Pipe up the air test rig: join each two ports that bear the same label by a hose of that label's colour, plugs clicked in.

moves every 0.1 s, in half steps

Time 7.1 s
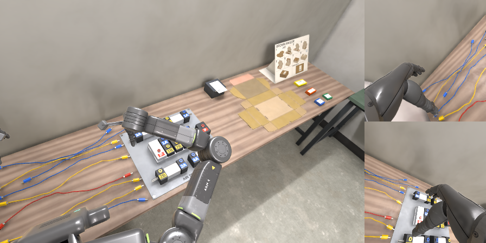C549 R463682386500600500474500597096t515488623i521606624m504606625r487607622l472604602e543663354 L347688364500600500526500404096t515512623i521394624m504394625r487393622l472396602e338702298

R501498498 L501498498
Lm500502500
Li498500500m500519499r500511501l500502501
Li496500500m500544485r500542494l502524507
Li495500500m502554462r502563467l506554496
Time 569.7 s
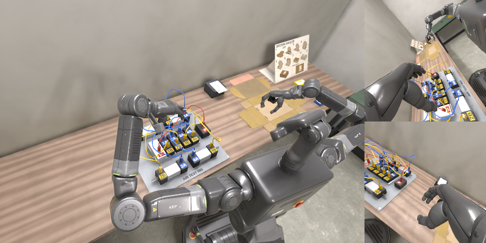C549 R632695445476595480435499576040t515519624i524574625m506574625r490540566l479539559e728669401 L503660382515598512423519439090t515506624i521401626m504401625r487400621l472402605e473664303

hold
hold
R499500502
R499502502
R499502504 L499500502
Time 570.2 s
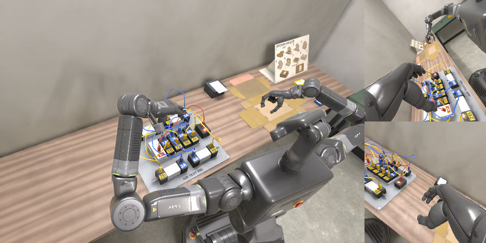C549 R632695445476595480435499576040t515519624i524574625m506574625r490540566l479539559e728669401 L503660382515598512423519439090t515506624i521401626m504401625r487400621l472402605e473664303

hold
R499500502
hold
hold
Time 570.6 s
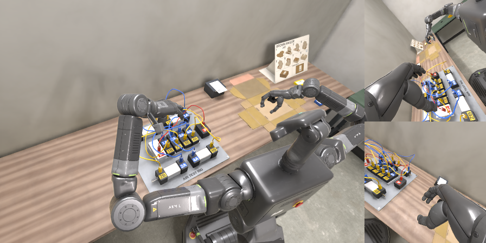C549 R632695445476595480435499576040t515519624i524574625m506574625r490540566l479539559e727669402 L503661382515598512423519439090t515506624i521401626m504401625r487400621l472402605e473664303

hold
hold
hold
hold
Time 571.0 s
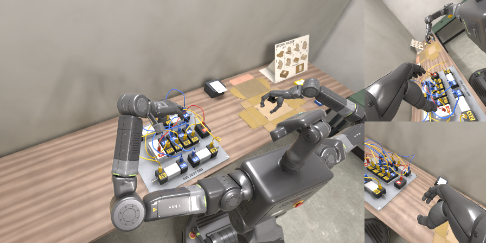C549 R632695445476595480435499576040t515519624i524574625m506574625r490540566l479539559e727669402 L503661382515598512423519439090t515506624i521401626m504401625r487400621l472402605e473664303

hold
hold
hold
hold
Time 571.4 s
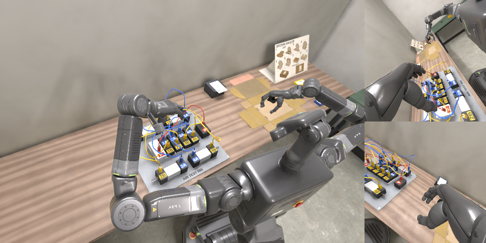C549 R632695445476595480435499576040t515519624i524574625m506574625r490540566l479539559e727669402 L503661382515598512423519439090t515506624i521401626m504401625r487400621l472402605e473664303

done
